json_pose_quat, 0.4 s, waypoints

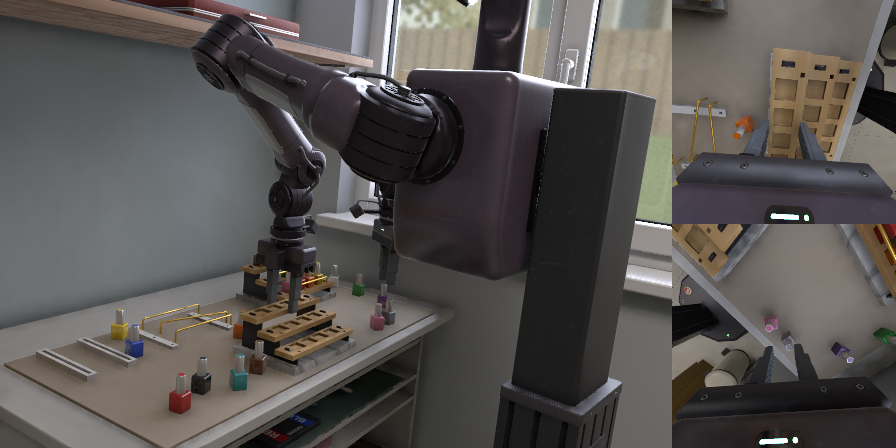R 387 -249 117, 0 0 -100, 87 -48 0, 29. L 439 18 89, 0 0 -100, -99 -14 0, 41. Base. Camera -401 857 470, 64 -75 -18, -74 -66 9
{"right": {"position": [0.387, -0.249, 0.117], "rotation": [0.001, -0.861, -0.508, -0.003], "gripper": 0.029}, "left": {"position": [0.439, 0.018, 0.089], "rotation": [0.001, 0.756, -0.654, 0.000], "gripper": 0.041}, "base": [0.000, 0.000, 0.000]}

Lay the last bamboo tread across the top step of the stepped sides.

{"right": {"position": [0.386, -0.249, 0.117]}, "left": {"position": [0.438, 0.018, 0.088], "gripper": 0.056}}
